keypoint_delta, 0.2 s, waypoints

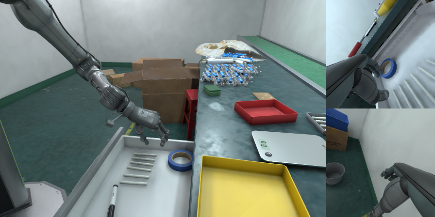R -557 230 -93, 0 100 0, 57 0 -82, 114, tips 18 -13 147, 25 124 148, 5 125 149, -15 125 145, -33 123 122. L -42 477 728, 20 96 22, -96 15 24, 49, tips 18 -22 148, 28 -89 149, 7 -90 150, -12 -48 79, -25 -47 71. Camera 1143, -1 41 91, 100 1 0

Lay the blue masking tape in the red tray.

R500500500500500500500500500 L553519478492495520502498520t500500500i500500500m500500500r500500500l500499500
